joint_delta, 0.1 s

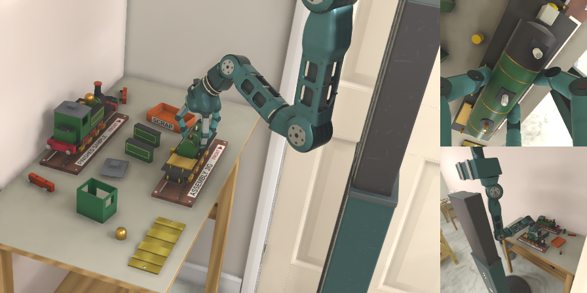R joints 32 -10 120 19 -74 151, 350 -124 88, 1 0 -100, -100 4 -1, 50, tips 0 -37 152, 27 16 151, -27 16 151. Torso joints 833. Base. Camera 11 1374 1013, 15 -84 -52, -96 -25 12

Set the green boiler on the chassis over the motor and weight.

R500500500501500500485t500519494i493485496m509485495 B500500500
